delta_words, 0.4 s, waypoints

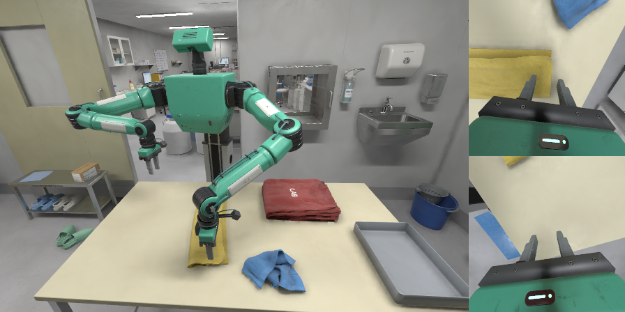R -407 478 913, 1 100 0, -25 0 -97, 41. L -101 608 542, 0 100 0, -8 1 -100, 44. Base. Camera 679, -2 42 91, 100 4 0

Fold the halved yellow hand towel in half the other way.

R right 0 L left 2 down 1 near 1 ccw 8 open 3 B500500500
